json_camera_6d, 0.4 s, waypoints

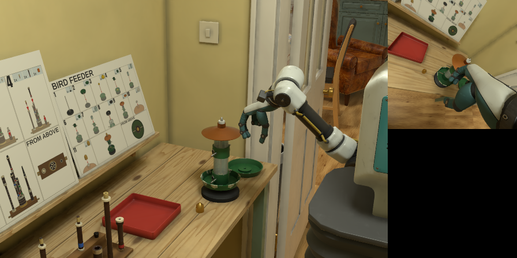R 185 23 1550, 0 93 37, -71 -26 65, 43, tips 15 18 124, 24 76 125, 7 76 125, -10 40 66, -21 39 60. Base. Camera 1623, 0 -93 -36
{"arm": {"position": [0.185, 0.023, 1.550], "rotation": [-0.704, 0.257, -0.662, -0.710, -0.259, 0.654], "gripper": 0.043, "thumb": [0.015, 0.018, 0.124], "index": [0.024, 0.076, 0.125], "middle": [0.007, 0.076, 0.125], "ring": [-0.010, 0.040, 0.066], "little": [-0.021, 0.039, 0.060]}, "base": [0.000, 0.000, 0.000]}

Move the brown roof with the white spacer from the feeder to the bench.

{"arm": {"position": [0.187, -0.063, 1.585], "rotation": [-0.807, 0.218, -0.550, -0.591, -0.295, 0.750], "gripper": 0.043, "thumb": [0.015, 0.018, 0.124], "index": [0.024, 0.076, 0.125], "middle": [0.007, 0.076, 0.125], "ring": [-0.010, 0.040, 0.066], "little": [-0.021, 0.039, 0.059]}, "base": [0.000, 0.000, 0.000]}
